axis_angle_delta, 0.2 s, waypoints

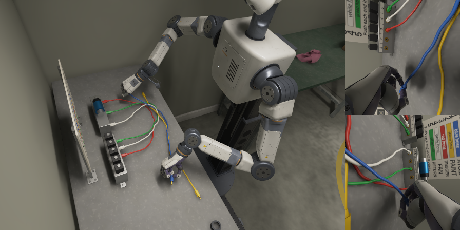R 502 -356 47, 36 -47 -81, 80 60 0, 0, tips 17 41 105, 19 50 108, 6 45 62, -10 43 56, -22 42 51. L 455 229 43, 9 59 -80, -91 38 18, 3, tips 18 -33 107, 20 -58 108, 6 -45 62, -10 -43 56, -22 -42 51. Base. Camera 716 612 1026, -32 -56 -76, -91 40 9

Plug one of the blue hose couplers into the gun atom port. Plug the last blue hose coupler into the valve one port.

right position: 1.0 1.7 1.6; rotation: 0.55 0.52 0.65 9.8; thumb: 0.3 1.7 -1.1; index: 0.4 -1.5 -1.3; middle: 0.0 0.0 0.1; ring: 0.0 0.0 0.0; little: 0.0 0.0 0.0
left position: 1.6 -1.0 1.5; rotation: -0.65 0.21 -0.73 9.5; gripper: 0.0; thumb: 0.1 -1.0 -0.5; index: 0.1 0.8 -0.4; middle: 0.0 0.0 0.0; ring: 0.0 0.0 0.0; little: 0.0 0.0 0.0
base: 0.0 0.0 0.0
